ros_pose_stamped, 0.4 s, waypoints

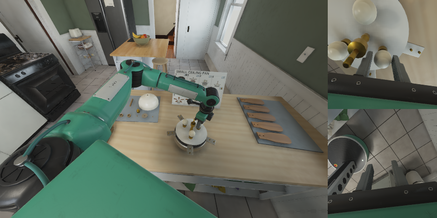R 241 -564 301, 1 0 -100, -2 -100 0, 38. L 577 50 152, 0 0 -100, 98 -19 0, 41. Base. Head 30 45. Camera 124 38 681, 61 35 -71, 50 -87 0
right_pose: {position: {x: 0.2413, y: -0.5638, z: 0.3008}, orientation: {x: 1.000, y: -0.009, z: 0.003, w: 0.000}}
right_gripper: {position: 0.0379}
left_pose: {position: {x: 0.5774, y: 0.0500, z: 0.1517}, orientation: {x: 0.771, y: 0.637, z: -0.001, w: 0.000}}
left_gripper: {position: 0.0406}
base: {forward: 0.0000, left: 0.0000, turn_left: 0.000}
head: {pan: 0.522, tilt: 0.786}

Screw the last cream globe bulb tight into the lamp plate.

right_pose: {position: {x: 0.2412, y: -0.5636, z: 0.3007}, orientation: {x: 1.000, y: -0.009, z: 0.003, w: 0.001}}
left_pose: {position: {x: 0.5778, y: 0.0500, z: 0.1514}, orientation: {x: 0.759, y: 0.651, z: -0.001, w: 0.000}}
left_gripper: {position: 0.0296}
